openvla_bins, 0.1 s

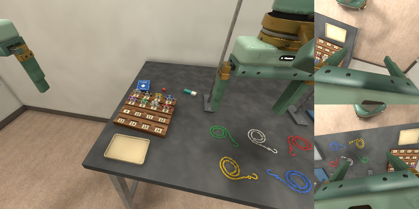R 175 2 279, 0 75 66, -100 -6 7, 110. L -305 -44 311, 0 75 66, -100 -6 7, 110. Camera 433, 0 -75 -66

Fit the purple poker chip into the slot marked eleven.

128 128 128 128 128 128 255 128 128 127 128 128 128 255
